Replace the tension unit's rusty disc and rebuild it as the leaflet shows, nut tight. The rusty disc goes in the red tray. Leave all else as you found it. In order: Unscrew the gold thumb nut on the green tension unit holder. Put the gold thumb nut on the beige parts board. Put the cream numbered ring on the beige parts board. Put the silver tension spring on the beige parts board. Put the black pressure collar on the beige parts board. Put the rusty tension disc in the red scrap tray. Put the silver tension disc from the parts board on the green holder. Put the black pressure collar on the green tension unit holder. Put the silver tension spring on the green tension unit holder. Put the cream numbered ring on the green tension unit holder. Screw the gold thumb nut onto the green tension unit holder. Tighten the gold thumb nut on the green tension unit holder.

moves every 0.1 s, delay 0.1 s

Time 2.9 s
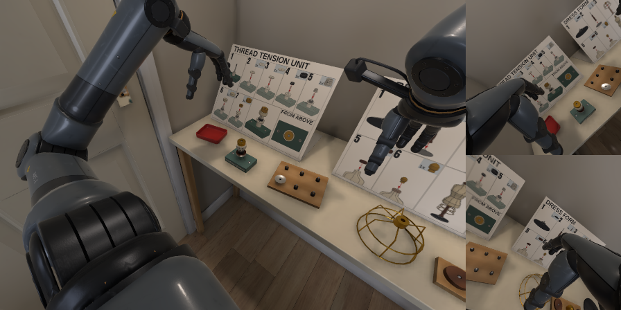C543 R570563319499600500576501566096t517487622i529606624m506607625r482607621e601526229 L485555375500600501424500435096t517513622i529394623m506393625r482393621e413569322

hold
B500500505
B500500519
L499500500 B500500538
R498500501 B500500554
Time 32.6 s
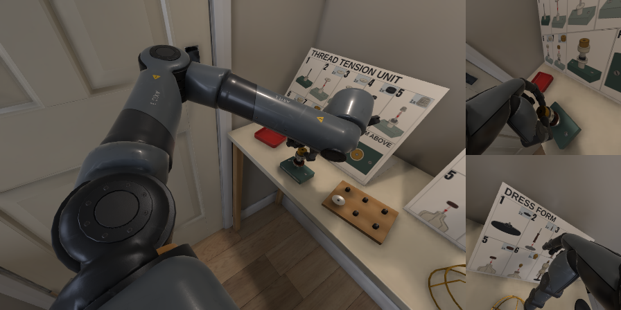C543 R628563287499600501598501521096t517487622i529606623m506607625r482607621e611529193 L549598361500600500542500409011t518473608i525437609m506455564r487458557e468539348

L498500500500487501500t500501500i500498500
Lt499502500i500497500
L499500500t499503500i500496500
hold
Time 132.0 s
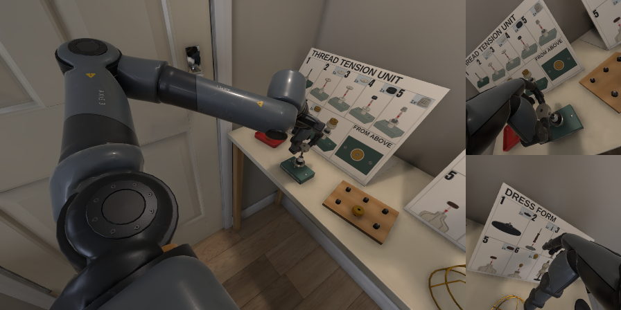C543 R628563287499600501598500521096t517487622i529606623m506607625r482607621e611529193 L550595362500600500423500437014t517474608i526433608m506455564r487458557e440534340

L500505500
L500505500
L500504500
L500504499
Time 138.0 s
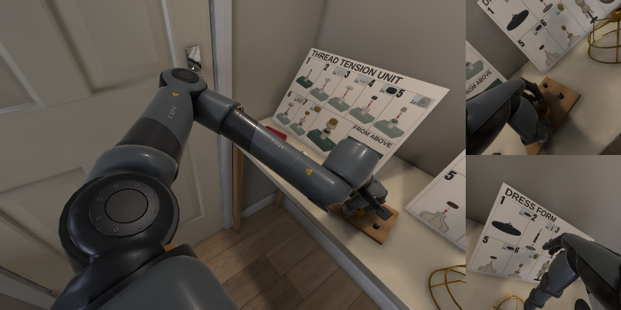C543 R628563287499600501598500521096t517487622i529606623m506607625r482607621e611529193 L579614323500600500408500460011t517473608i526435609m506456575r487460567e474550349

Lt500498498i500503498m500501498r500499499
Lt501494498i500504498m500500497r500500497
hold
Lt501494499i500506498m500500497r500500497
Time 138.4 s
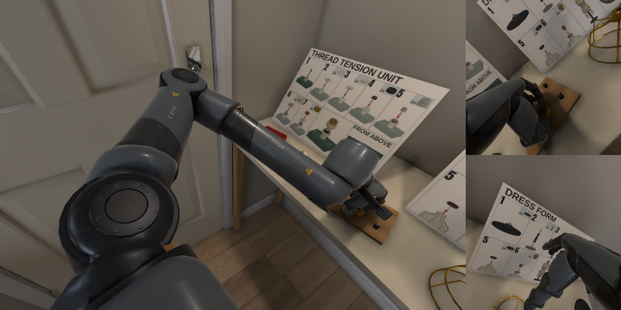C543 R628563287499600501598500521096t517487622i529606623m506607625r482607621e611529193 L579614323500600500408500460010t517473607i525436608m506456573r487460565e473550349

Lm500500497r500500497
Lm500500497r500500497
Lm500500497r500500497
Lt501494498m500500497r500500497
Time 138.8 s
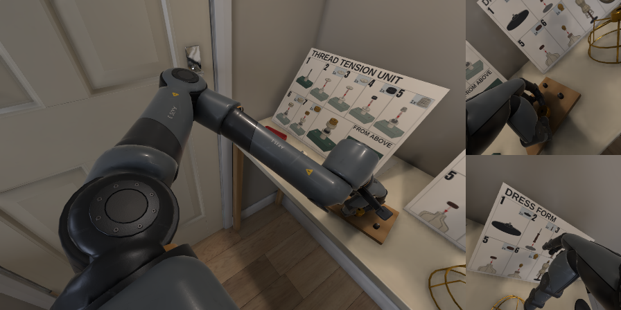C543 R628563287499600501598500521096t517487622i529606623m506607625r482607621e611529193 L579614323500600500408500460010t517472607i525437609m506456569r487460561e473550349

L499498500
L499490500m500500497r500499498
L500481500e497486500
L499475502500499500500
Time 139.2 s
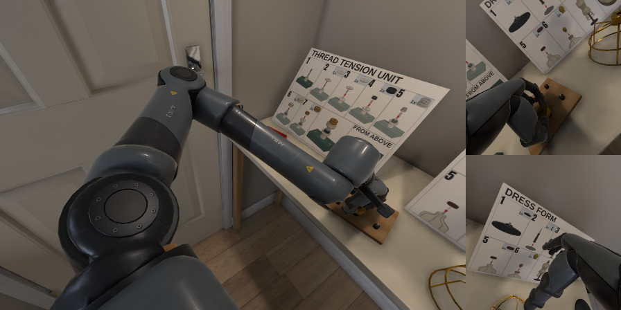C543 R628563287499600501598501521096t517487622i529606623m506607625r482607621e611529193 L579611323500600500408500460010t517472607i525436609m506456566r487459558e473549349

L497472504500497500500m500499498r500499499
L493471510500496500500
L488472516500495500500
L482477524500494501500
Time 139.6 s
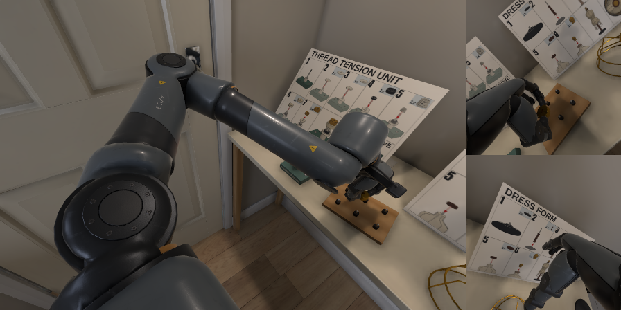C543 R628564287499600501598501521096t517487622i529606623m506607625r482607621e611529193 L576599326501600500410501456010t517472607i525436609m506455563r487458557e470542348

L478483530500494501500
L474490536500494500500
L472496538500494500500
L471499540500494501500
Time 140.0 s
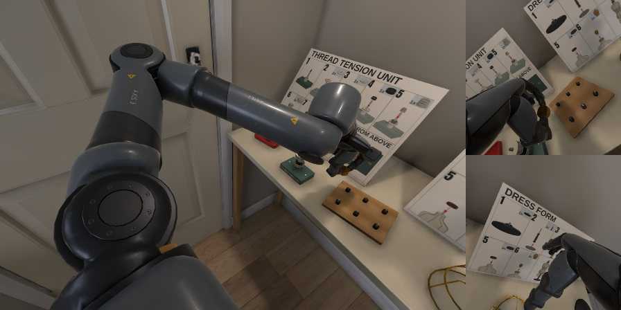C543 R628564287499600501598501521096t517487622i529606623m506607625r482607621e611529193 L566593340501600500415501448010t517472607i525436609m506455563r487458557e457538346

L471499541500494501500
L472501538500494500500
L475503533500495500500
L482506524500495500500
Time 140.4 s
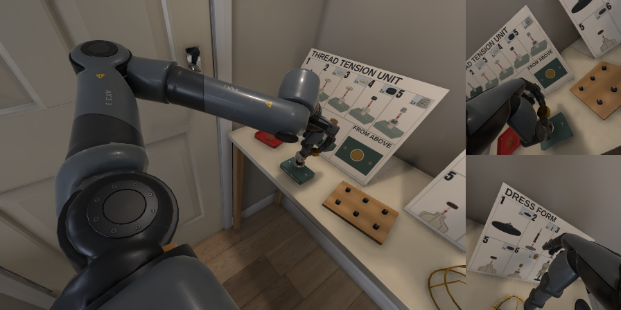C543 R628564287499600501598501521096t517487622i529606623m506607625r482607621e611529193 L554593357500600500419500441010t517472607i525436609m506455563r487458557e444536342

L490507513501496500500
L497505505
L500502501500499501500
L500500500
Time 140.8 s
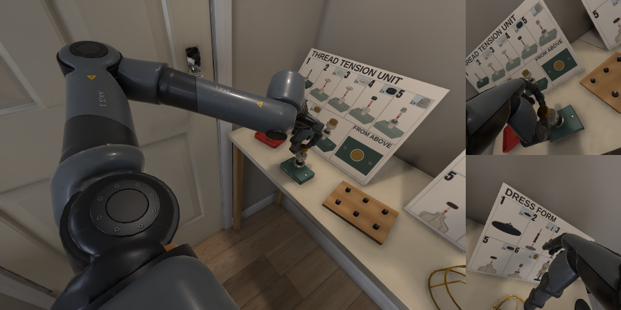C543 R628564287499600501598501521096t517487622i529606623m506607625r482607621e611529193 L550595362500600500422500437010t517472607i525436609m506455563r487458557e440535340

L500499500500500500500
hold
L500500499
L500502498
L500503499
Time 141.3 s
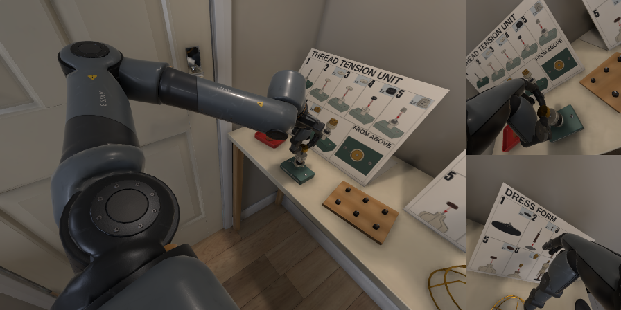C543 R628564287499600501598500521096t517487622i529606623m506607625r482607621e611529193 L550595362500600500422500437010t517472607i525436609m506455563r487458557e440536340

L500504499
L500504500
L500504500
L500503500
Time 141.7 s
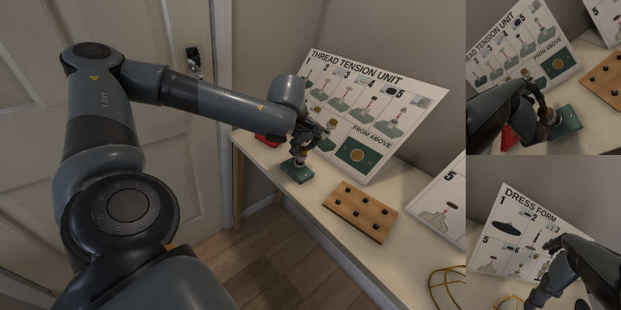C543 R628564287499600501598500521096t517487622i529606623m506607625r482607621e611529193 L550597362500600500422500437010t517472607i525436609m506455563r487458557e440536340

L500503499
L500502500
hold
hold
L500500500500510500500
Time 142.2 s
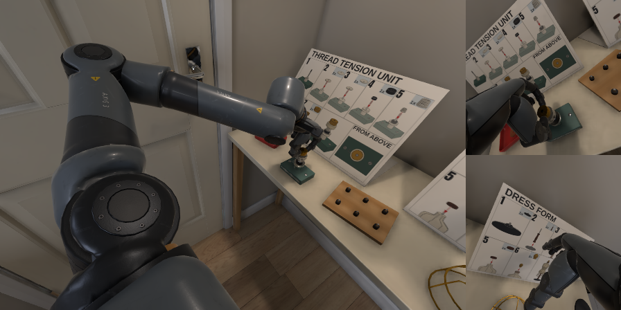C543 R628564287499600501598500521096t517487622i529606623m506607625r482607621e611529193 L550598362500600500422500437010t517472607i525437609m506455563r487458557e441536341

L500500500500522500500i500507497r500499499
L500501500499531500500
L500501500499536500500t502494498e501495499
L500501500500538500500
